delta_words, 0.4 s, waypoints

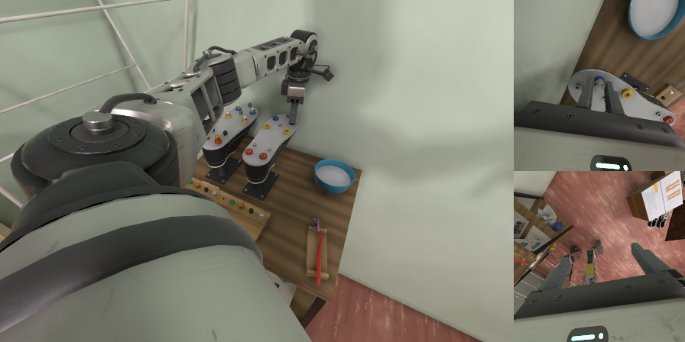R 431 267 -131, 0 100 0, 53 0 -85, 110. L 119 351 618, 0 100 0, -20 0 -98, 20. Base. Head 58 44. Camera 530, 0 70 72, 100 0 0

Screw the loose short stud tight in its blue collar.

R down 1 away 1 L left 1 down 1 tipaway 0 close 20 B500500500 E503498
